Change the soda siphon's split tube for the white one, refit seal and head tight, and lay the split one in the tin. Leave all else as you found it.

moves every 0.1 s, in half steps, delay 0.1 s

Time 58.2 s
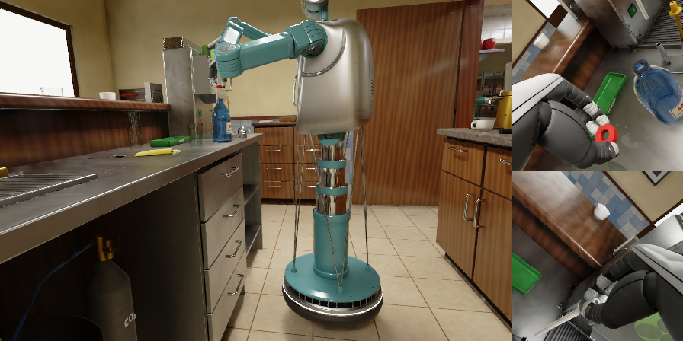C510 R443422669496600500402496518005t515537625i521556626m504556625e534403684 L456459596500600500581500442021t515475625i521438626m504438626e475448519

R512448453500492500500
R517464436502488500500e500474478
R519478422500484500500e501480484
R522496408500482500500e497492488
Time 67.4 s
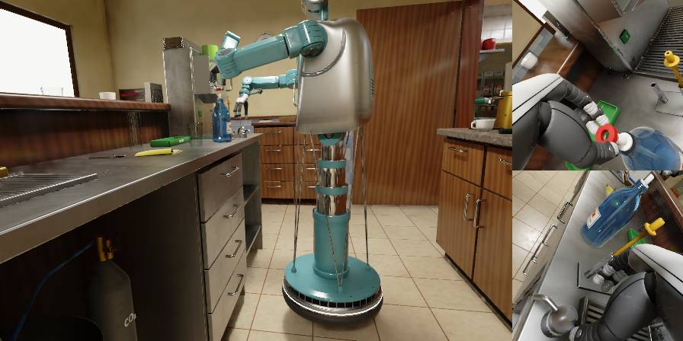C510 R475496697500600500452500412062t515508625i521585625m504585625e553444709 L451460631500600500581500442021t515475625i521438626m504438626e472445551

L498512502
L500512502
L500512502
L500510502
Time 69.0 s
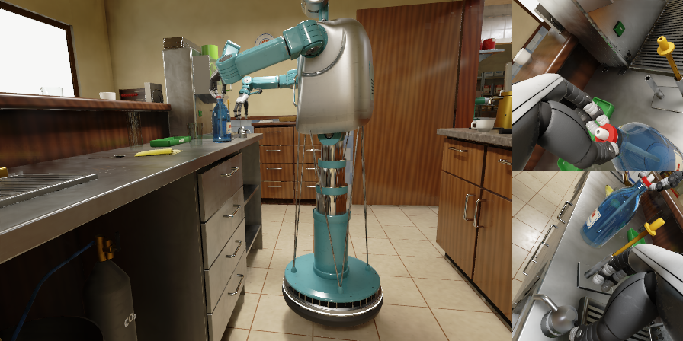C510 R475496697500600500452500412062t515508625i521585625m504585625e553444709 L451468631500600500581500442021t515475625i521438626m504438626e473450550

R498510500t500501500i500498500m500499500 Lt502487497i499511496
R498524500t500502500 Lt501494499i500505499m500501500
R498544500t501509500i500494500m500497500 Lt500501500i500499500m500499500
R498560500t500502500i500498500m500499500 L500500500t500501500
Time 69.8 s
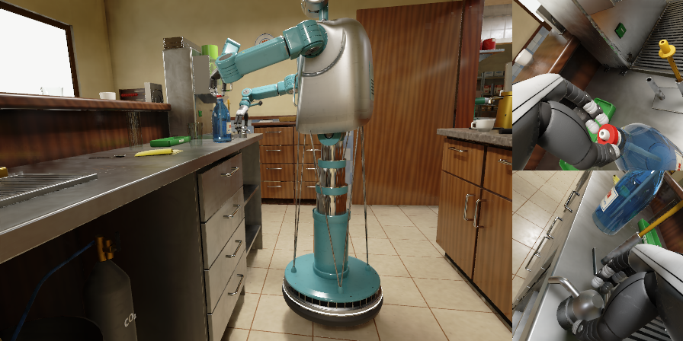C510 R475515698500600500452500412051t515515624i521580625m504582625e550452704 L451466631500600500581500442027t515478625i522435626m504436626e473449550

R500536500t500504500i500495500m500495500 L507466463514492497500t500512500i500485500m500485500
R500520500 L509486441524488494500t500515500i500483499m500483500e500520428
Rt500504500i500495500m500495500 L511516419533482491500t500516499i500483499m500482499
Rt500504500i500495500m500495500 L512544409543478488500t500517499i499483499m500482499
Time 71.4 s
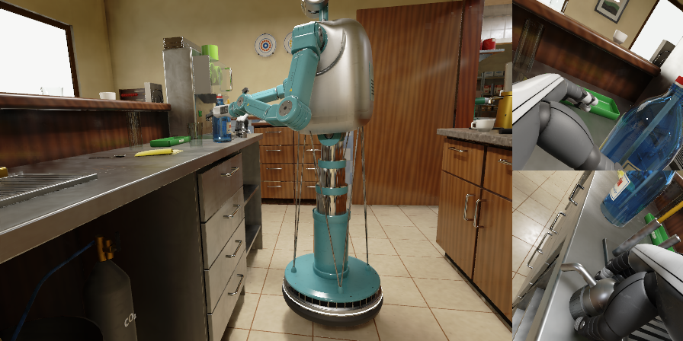C510 R475522698500600500452500412036t515520624i521572625m504571625e548456700 L455496609487528595599502513096t515512623i521395625m504394625e531496511

L500512502510494497500
hold
L500500500
hold
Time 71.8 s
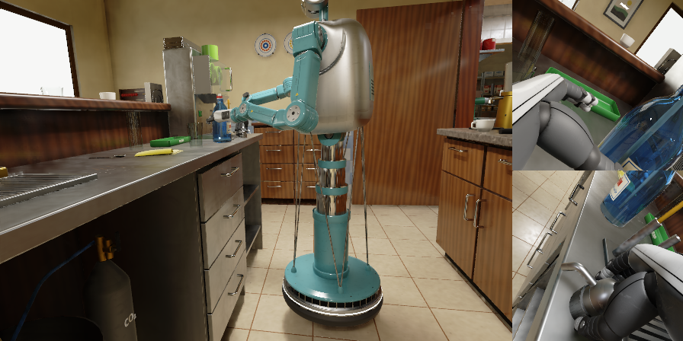C510 R475522698500600500452500412036t515520624i521572625m504570625e548456700 L455498609484524596599500516096t515512623i521395625m504394625e534498513

R500498500 L500500502
R500484500e505486510 L499502508
R500466500 L498504518
R500438500 L495508535
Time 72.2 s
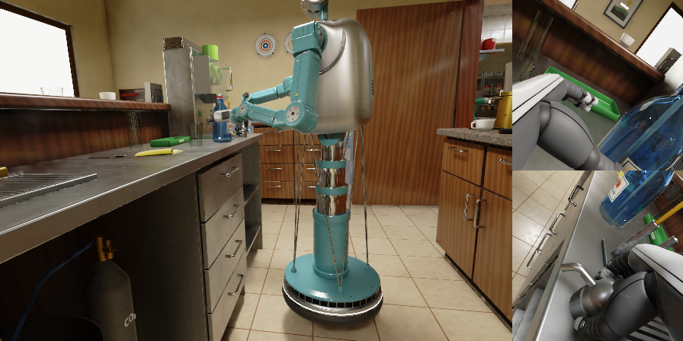C510 R475519698500600500452500412036t515520624i521572625m504570625e548455701 L455498610484524596599500516096t515512623i521395625m504394625e534498514

R500412500t502525494i499484496 L492514549498500500500
R500388500t502528492i499482495m501491497 L489514563
R500374496500500500500t502531490i499479494m501490497 L488516567
R495370484t503533489e504440520 L491514559
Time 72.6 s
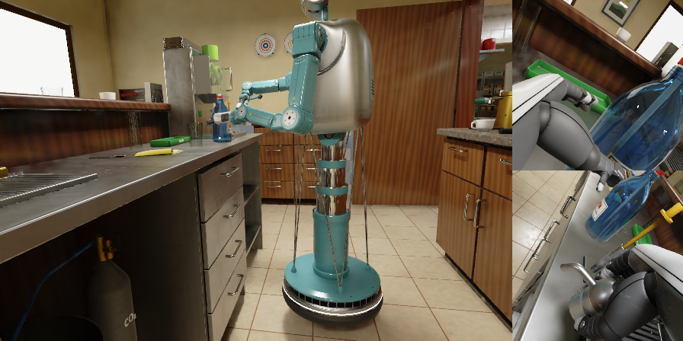C510 R475496697500600500452500412036t515520624i521572625m504570625e553445708 L453501623485525596599500516096t515512623i521395625m504394625e532501528

R492374473e495440510 L494512543t500493501i500503501m500503500
R486380457i499478494e486444499 L496508526t500491501i500505501m500505500
R481386443 L497504514t500492501i500505501m500505500
R476400430500508500500 Lt500498501i500499500m500505500
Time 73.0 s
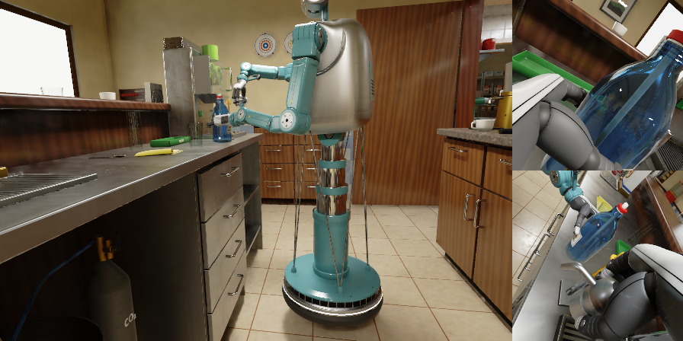C510 R472470689500600500452500412036t515521624i521573625m504571625e550433709 L452503629484525596599500516095t515508623i521399626m504398625e531502534

R471418418500518500500 Li500497499m500505500
R466442407498532500500 Lm500505500
R463462397498542500500e483470483 Lm500505500
R462482387500554500500e480472480 Lt500491502i500502500m500502500
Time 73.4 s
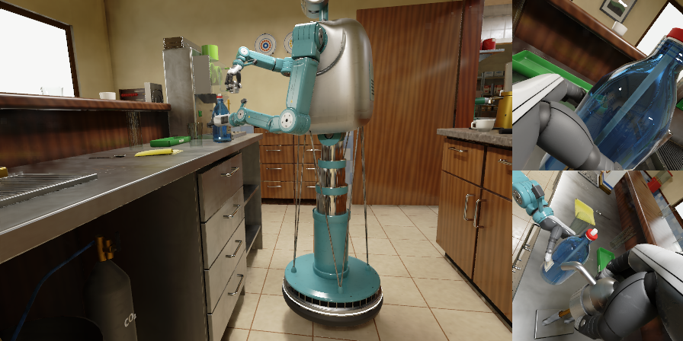C510 R465457669500600500434501425036t516521624i521573625m504571625e546426705 L452503630484525596599500516095t515510624i521398625m504402625e531502534

R460494381500560500500e465474465 Lt501477503i500511502m500506500
R458498379498564502500e456472452 Lt501464502i500519503m500511500
R458500381498562502500e451470438 Lt501459501i500521503m500512500
R465502397498554502500e452470432
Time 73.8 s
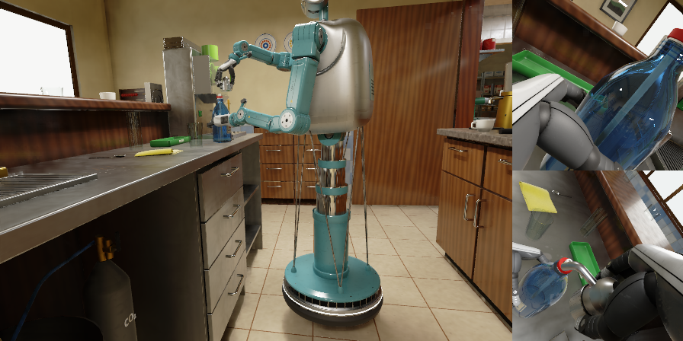C510 R456456644501600500408501461036t516521624i521573625m504571625e536419695 L451503630484525596599500516091t515509624i521401626m504404625e531502535

R471502418500544502500
R479502446500530502500
R489506469500518502500
R495502488
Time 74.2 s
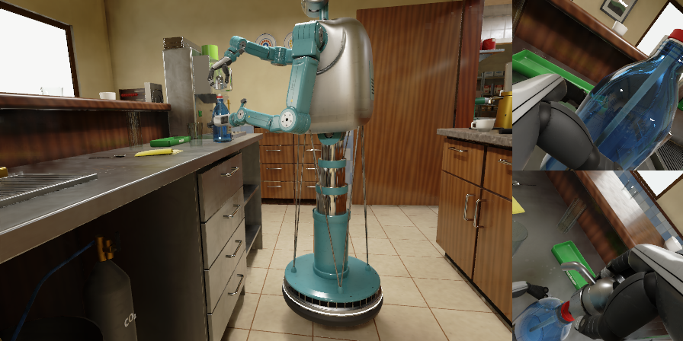C510 R452457631500600500402500482036t516521624i521573625m504571625e531416685 L451503630484525596599500516090t515509624i521402626m504405625e532501535

R500500496
hold
hold
R500502502
R500506502
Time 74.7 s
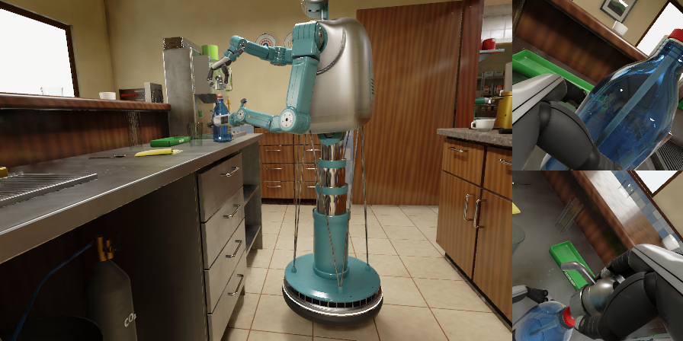C510 R452457630499600501401499484036t516521624i521573625m504571625e530416684 L451503630485525596599500516090t515509624i521402626m504405625e532501535

R500510502
R500512502
R500512502
R500510502
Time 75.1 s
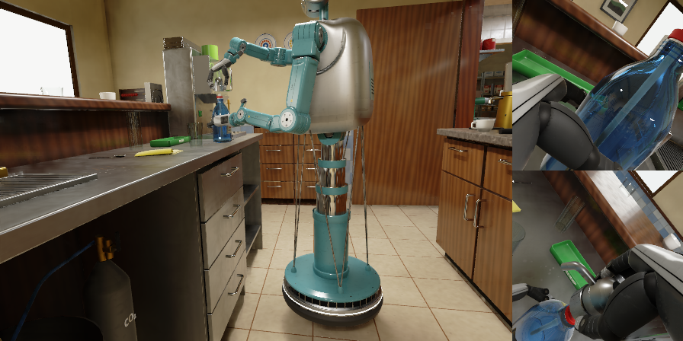C510 R452459631499600501401499484036t516521624i521573625m504571625e530417684 L451503630485525596599500516090t515509624i521402626m504405625e532501535

R500510502t502531490i500477493
R500510502
R500510502
R500510500
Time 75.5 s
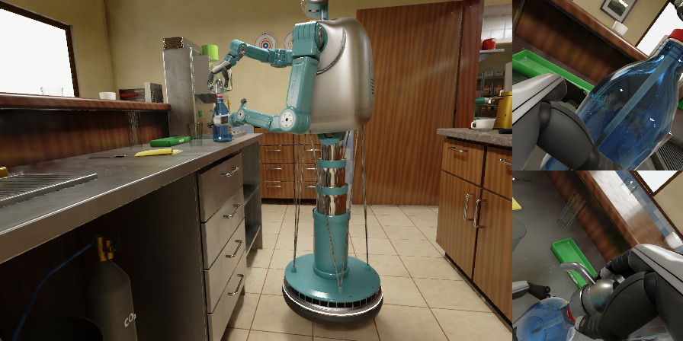C510 R452462631499600501401500484036t515521624i522573625m504571625e530419684 L451503630485525596599500516090t515509624i521402626m504405625e532501535

R500512500
R500512500 Lt502459502i499518503
R500510500
R500510500
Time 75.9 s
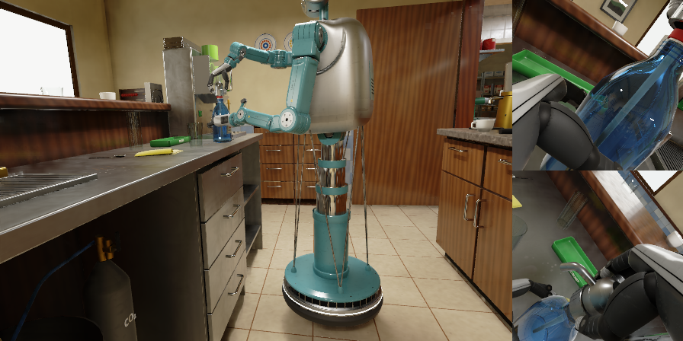C510 R451464631499600501401500484036t515521624i522572625m504571625e530420685 L452503630485525596599500516090t515509624i521403627m504404625e532501535

R500510500
R500510500
R502512500
R502512500
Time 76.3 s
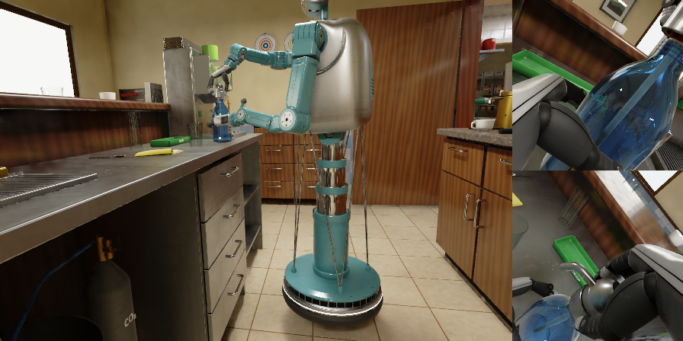C510 R451466631499600501401499484036t515521624i522572625m504571625e530421685 L452503630485525596599500516090t515508624i521402627m504404625e531501534

R500512500
R500510500
R500510500
R498498500t504532490m500489497
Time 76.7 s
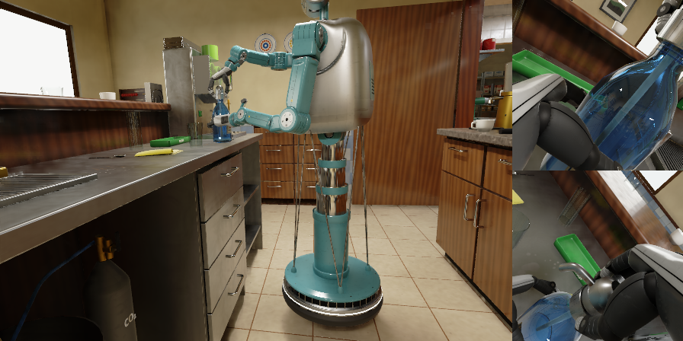C510 R452469631500600501401500484036t515521624i522572625m504571625e530423685 L452503630485525596599500516090t515508624i521402627m504404625e531501534

L500500500
hold
hold
hold
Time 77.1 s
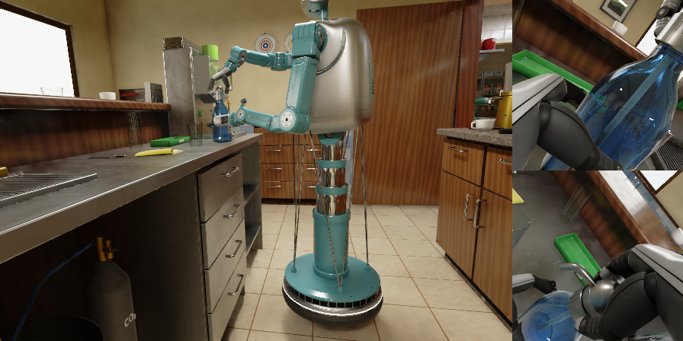C510 R452468631499600500401499484036t515520624i522572625m504570625e530423685 L452503630485525596599500516090t515508624i521402627m504404625e532501534

hold
R500500498
R500502496
R499504494
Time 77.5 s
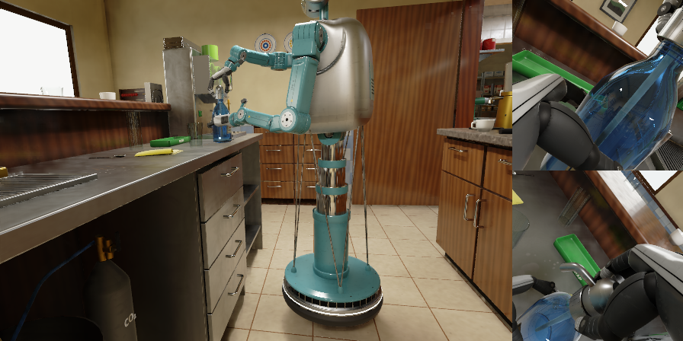C510 R452468631499600501401499484036t515520624i522572625m504570625e530422685 L452503630485525596599500516090t515508624i521402627m504404625e532501535

R498506496 Lt501460501i500517502m500511500
R496506498
R496506500t505533489
R496504502
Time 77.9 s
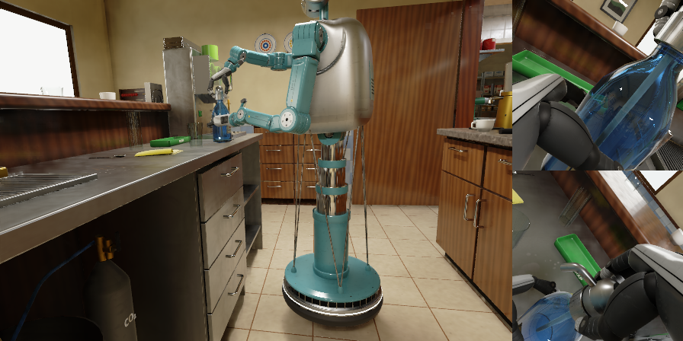C510 R451469631499600501401500484036t515520624i522572625m504570625e529423684 L451503629484525596599500516090t516508624i521401626m504404625e531501534

R498504504
R500504504
R500504504
R502504504
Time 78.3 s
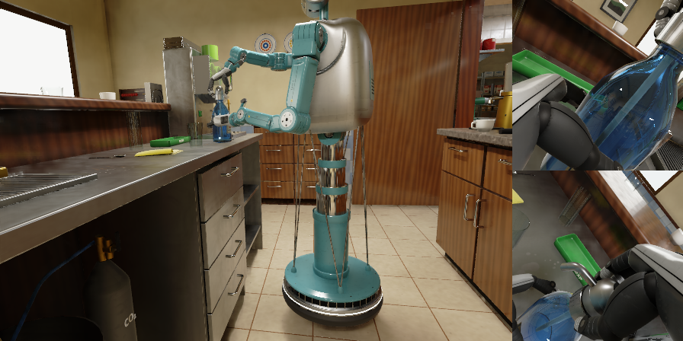C510 R451469631499600500401499484036t516520624i522571625m504570625e530423685 L452503630485525596599500516090t515508624i521401626m504404625e531501534

R502504502
R504506500
Lt500460501
R504506498500502498500
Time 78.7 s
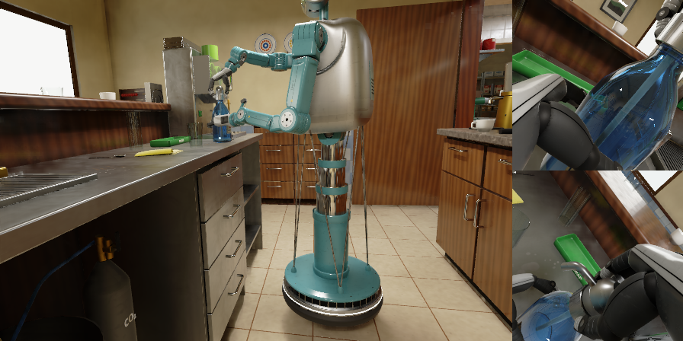C510 R452469631499600500401499484036t516520624i522572625m504570625e530423685 L452503630484525596599500516090t515508624i521401626m504404625e532501535

R502504496
R501506494
R499506494
hold
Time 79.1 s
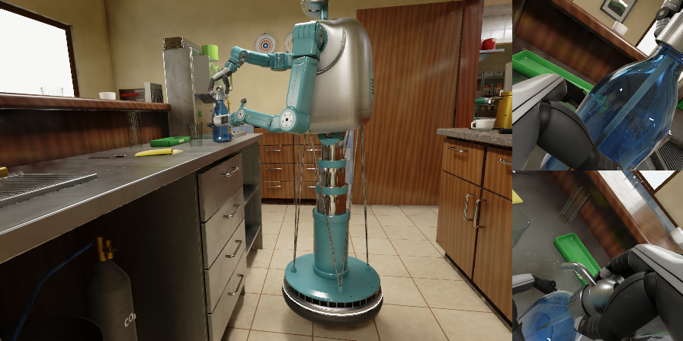C510 R452469631499600500401499485036t515520624i522572625m504570625e530423685 L452503630484525596599500516090t515508624i521401626m504404625e532501535

R498504498
R500504500
R500506500
hold
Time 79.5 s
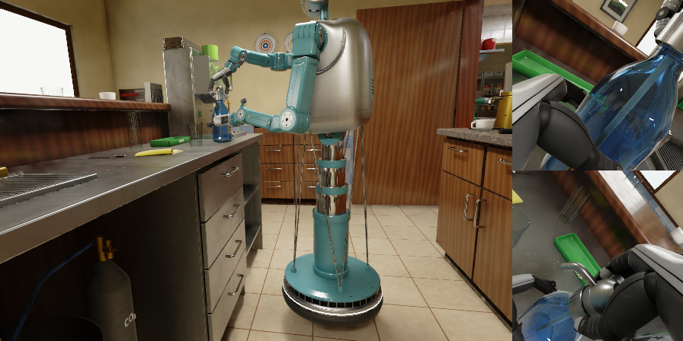C510 R452469631500600500401500485036t515520624i522572625m504570625e530423685 L452503630485525596599500516090t515508624i521401626m504404625e531501534

hold
R500504498500516500500
R500506498500534500500
R500506498500554498500
R500506498500570498500
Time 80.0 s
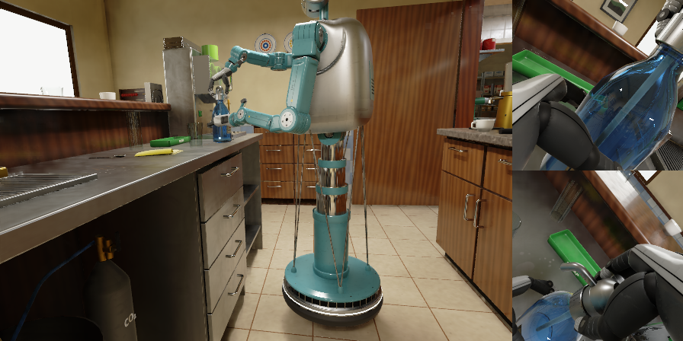C510 R452469631499600500400499501036t515520624i522571625m504570625e528422682 L452503630485525596599500516090t515508624i521401626m504404625e531501534

R500506498500580500500
R500506498500578500500t506533490i498479494e476490436
R498506498500564500500
R500508498502546500500t505526494i499484496m500493498
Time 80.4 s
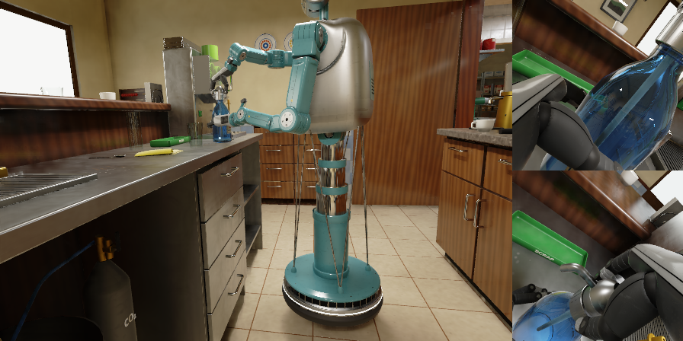C510 R452469631500600500415500552036t515520624i521571625m504570625e524420670 L452503630485525596599500516090t515508624i521401626m504404625e531501534

R500508498502526500500t501509498i500494499m500498499
R500506498500510498500t499500500i501500500m500501500
Rt500499500i501501500m500501500
R500506500t501499500i501502500m500502500
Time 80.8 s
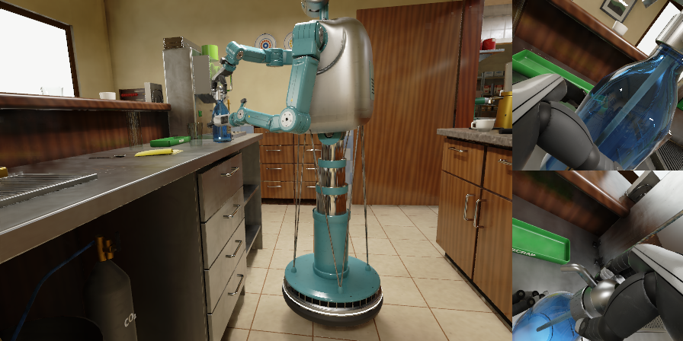C510 R452469631500600501424499565038t513518624i521572625m503571625e523421667 L452503630485525596599500516090t515508624i521401626m504404625e531501534

Rt501498500i500502500m500502500
R500502500t501495500i500506500m501506500
Rt501496500i499506500m501506500
Rt501499500i499503500
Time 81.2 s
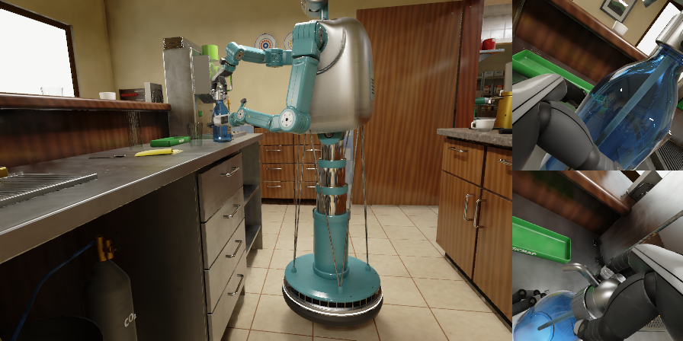C510 R452470631500600500424500565044t514516624i522576625m504574625e523421667 L452503630485525596599500516090t515508624i521401626m504404625e532501534

Rm500501500
R500498502t500498500i500502500m500503500
R500490502t500492500i500508500m500508500
R500482500t500487500i500513500m500514500
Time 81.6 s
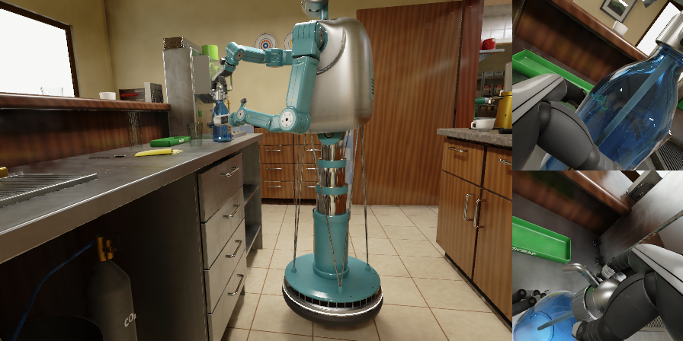C510 R452469631500600500424500565055t515512624i521582625m504582625e523421667 L452503630485525596599500516090t515508624i521401626m504404625e532501534

R494480501t500488500i500513500m500513500
R493482507i500508500
R516484521500496500500
R549488534500492500500
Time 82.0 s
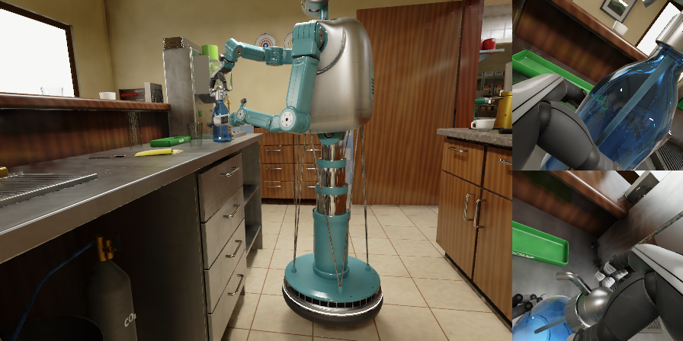C510 R451466632500600500424500565079t515500624i521594625m504594625e523419666 L452503630485525596599500516090t515508624i521401626m504404625e532501534

R582492525498488500500e531486584
R603496503498488500500
R602500467500488498500
R581502433500488498500
